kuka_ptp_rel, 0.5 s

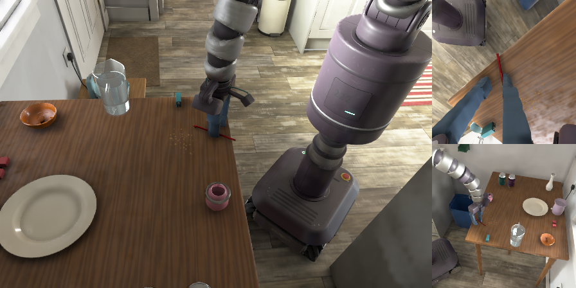R joints 6 17 27 22 -51 14 64, 476 -266 12, 0 -1 -100, 96 26 0, 34. Torso joints 186. Camera 1015 120 702, -55 -38 -75, -63 78 6

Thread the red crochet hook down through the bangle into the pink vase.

PTP_REL {A1 3.34, A2 -0.38, A3 -0.60, A4 1.12, A5 -3.21, A6 -0.59, A7 2.17}
